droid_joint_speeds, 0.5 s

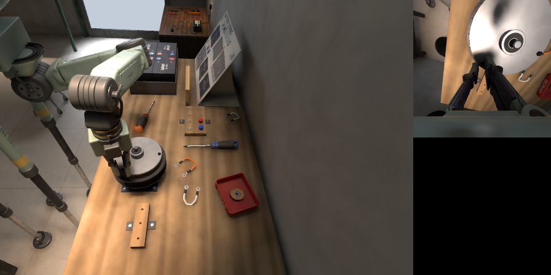R joints 0 105 73 99 72 104 155, 522 -379 118, 0 0 -100, 98 20 0, 13. Torso joints 595. Camera 649 -766 636, 18 66 -73, 98 -19 7

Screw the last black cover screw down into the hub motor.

[-0.09, 0.24, 0.20, 0.01, -0.19, -0.23, -2.11, 0.88, 0.002]
